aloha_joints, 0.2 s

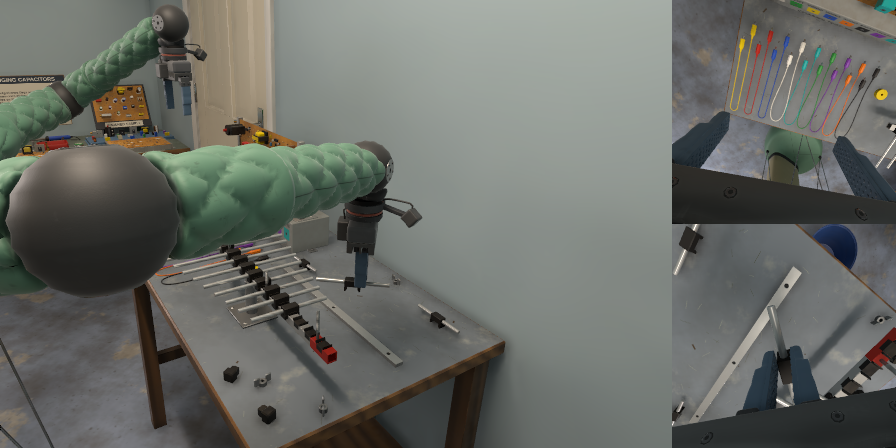R joints 105 28 -107 87 -76 80 -106, 866 -74 155, 0 1 -100, -31 -95 -1, 15. L joints 129 88 -97 123 109 -116 67, 491 535 368, 0 0 -100, 47 -88 0, 110. Torso joints 551. Camera 674 -834 577, 17 91 -38, 98 -17 3
[2.260, 1.540, -1.696, 2.142, 1.907, -2.024, 1.162, 1.00, 1.834, 0.495, -1.868, 1.524, -1.335, 1.402, -1.854, 0.13, 0.551]

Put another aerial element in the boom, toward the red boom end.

[2.260, 1.540, -1.696, 2.141, 1.907, -2.024, 1.162, 1.00, 1.849, 0.562, -1.846, 1.640, -1.350, 1.430, -2.064, 0.00, 0.551]
